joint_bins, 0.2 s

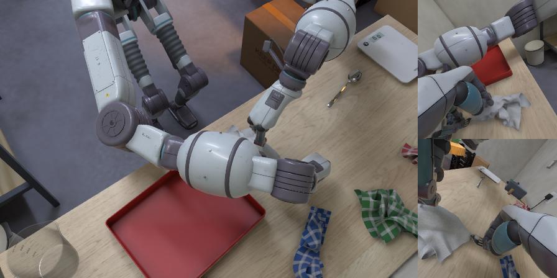R joints 113 21 -60 61 98 -84 -57, 900 -34 872, 1 1 -100, -4 100 1, 0, tips 20 49 153, 28 59 152, 7 54 148. L joints 115 30 -65 99 87 -74 -5, 736 -61 950, 0 0 -100, -32 95 0, 0, tips 16 -62 148, 30 -54 152, 3 -68 157. Torso joints 278. Base. Camera 1069 -467 1790, -41 29 -87, 58 82 0

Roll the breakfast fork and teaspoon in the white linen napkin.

128 128 128 128 128 128 128 0 128 128 128 128 128 128 128 128 128 128 128 128 128 128 128 128 1 128 128 128 128 128 128 128 128 128 128 128 128 128
